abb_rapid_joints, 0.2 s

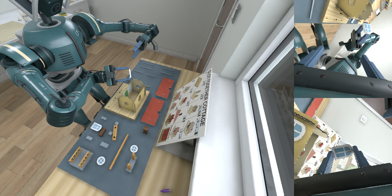R joints 84 21 -116 132 -29 -87 152, 413 46 197, 86 51 8, -41 57 71, 51. L joints 52 68 -43 101 142 -89 -137, 372 223 217, -29 -85 -43, 31 -51 80, 100. Torso joints 295. Base. Camera 707 -468 679, -20 62 -76, 93 37 5
T_ROB_R: MoveAbsJ [84.2,21.3,-115.6,132.5,-29.4,-86.6,152.3], vmax, fine, tool0;
T_ROB_R: g_MoveTo 50.6;
T_ROB_L: MoveAbsJ [51.8,68.0,-42.6,101.1,142.1,-89.4,-137.4], vmax, fine, tool0;
T_ROB_L: g_MoveTo 99.7;
Set_torso [294.9];
Set_base [0.0,0.0,0.0];

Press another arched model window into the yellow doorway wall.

T_ROB_R: MoveAbsJ [66.7,21.5,-108.2,132.8,-39.6,-97.1,155.6], vmax, fine, tool0;
T_ROB_R: g_MoveTo 46.6;
T_ROB_L: MoveAbsJ [51.8,68.0,-42.6,101.1,142.1,-89.3,-137.5], vmax, fine, tool0;
Set_base [-0.1,-0.1,0.0];
